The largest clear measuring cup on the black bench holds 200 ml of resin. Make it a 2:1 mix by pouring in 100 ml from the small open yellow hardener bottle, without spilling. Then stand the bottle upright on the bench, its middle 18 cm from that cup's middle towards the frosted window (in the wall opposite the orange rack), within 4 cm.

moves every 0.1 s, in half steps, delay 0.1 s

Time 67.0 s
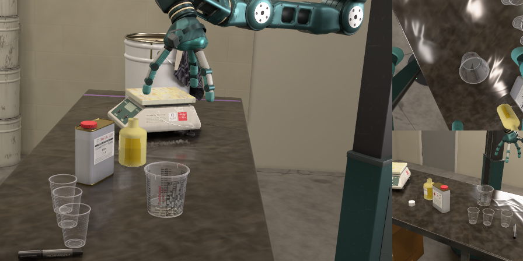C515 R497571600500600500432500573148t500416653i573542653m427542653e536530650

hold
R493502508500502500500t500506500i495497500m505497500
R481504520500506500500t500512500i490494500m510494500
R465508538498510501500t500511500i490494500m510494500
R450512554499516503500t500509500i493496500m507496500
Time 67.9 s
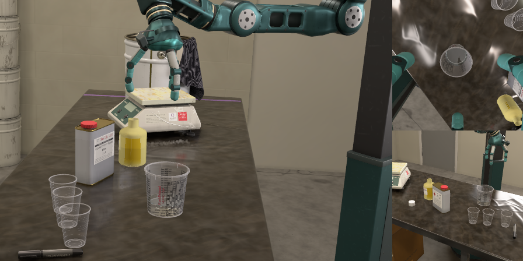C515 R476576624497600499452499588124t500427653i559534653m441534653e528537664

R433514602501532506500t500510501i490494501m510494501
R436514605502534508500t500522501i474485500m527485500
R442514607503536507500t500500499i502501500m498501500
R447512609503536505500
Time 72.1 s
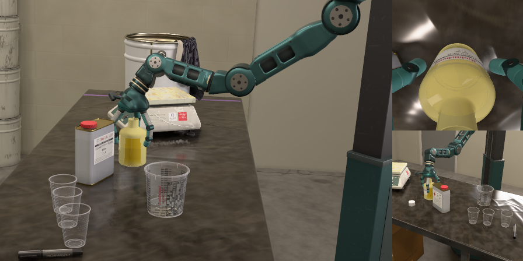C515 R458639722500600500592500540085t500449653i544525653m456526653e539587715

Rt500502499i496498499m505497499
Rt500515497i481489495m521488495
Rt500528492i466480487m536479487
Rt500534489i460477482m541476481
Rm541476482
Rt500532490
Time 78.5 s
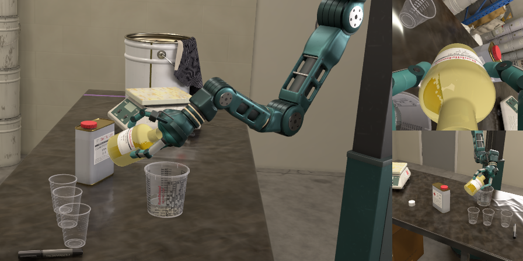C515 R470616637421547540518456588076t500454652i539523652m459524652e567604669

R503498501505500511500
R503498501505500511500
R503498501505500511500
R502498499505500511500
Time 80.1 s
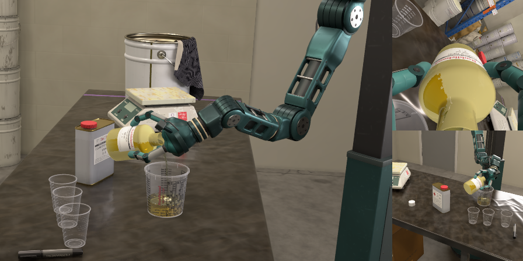C515 R470615637414528543526452584076t500454652i539523652m459524652e572607671

hold
R503496501502500504500
hold
R503496501502500504500
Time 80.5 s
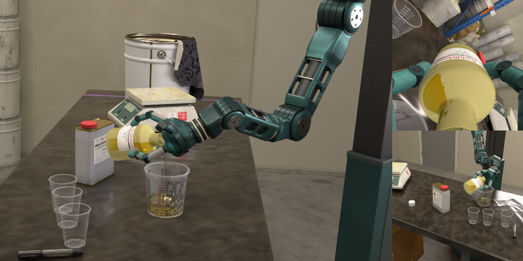C515 R470615637414526543527452583076t500454652i539523652m459524652e572607671

hold
hold
R502498499502500504500
hold
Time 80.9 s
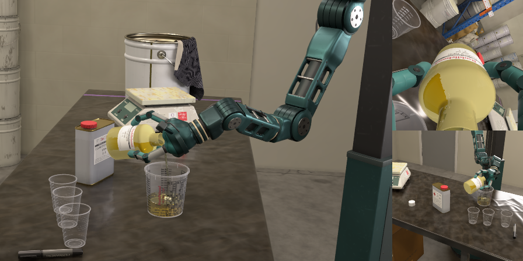C515 R470615637413525543528452583076t500454652i539523652m459524652e572607671

R503498501502500504500
R503496501
R503496501501500502500
R502496499502500504500
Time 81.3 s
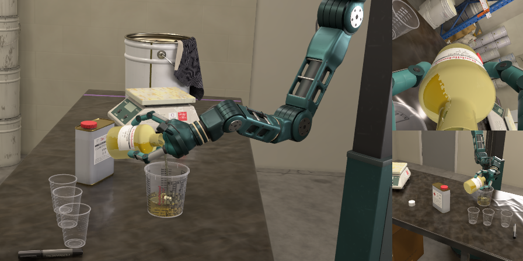C515 R470615637413523544529451583076t500454652i539523652m459524652e573607671

hold
hold
R501498502502500504500
hold
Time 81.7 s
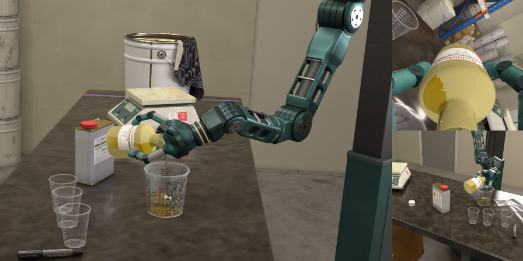C515 R470615637413521544529451582076t500454652i539523652m459524652e573607671

R503498501
R503496501502500504500
hold
hold
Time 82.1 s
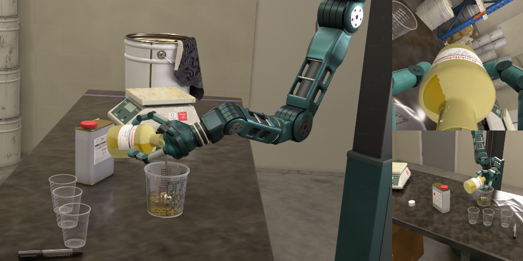C515 R470615637412519544530451582076t500454652i539523652m459524652e573608671

hold
hold
hold
R502498499499500498500
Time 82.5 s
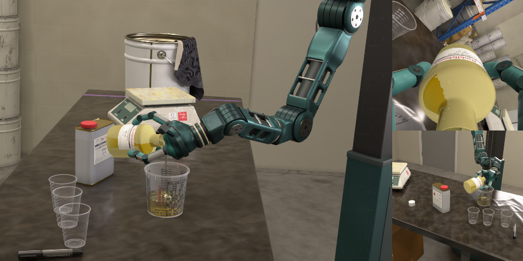C515 R470615637412519544530451582076t500454652i539523652m459524652e573608671

R500498500497500495500
R501498502493500490500
R501498502491500486500
R501498502493500486500
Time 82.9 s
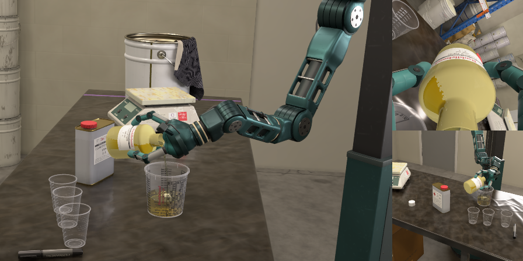C515 R470615637414528543527452584076t500454652i539523652m459524652e572607671

R500496500493500486500
R502496499493500486500
R503496501493500486500
R503496501491500486500
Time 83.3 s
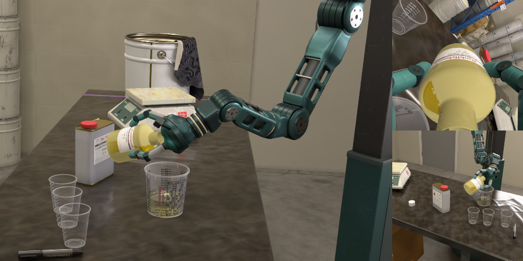C515 R470616637418540541521454586076t500454652i539523652m459524652e569605670

R502494499492500488500
R502494499494500487500
R503494501493500486500
R503492501493500486500
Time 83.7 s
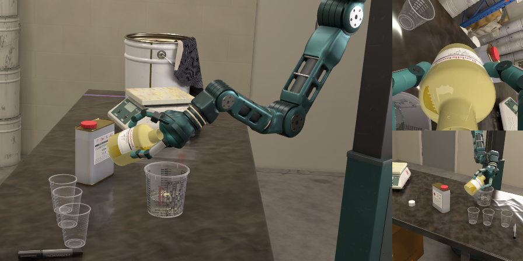C515 R471615637423550538516457589076t500454652i539523652m459524652e566603669

hold
hold
hold
hold
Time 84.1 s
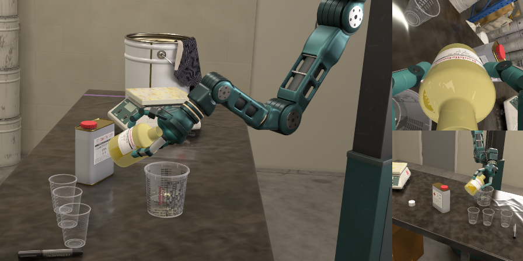C515 R471615637425554538514458590076t500454652i539523652m459524652e565602669

hold
hold
hold
hold
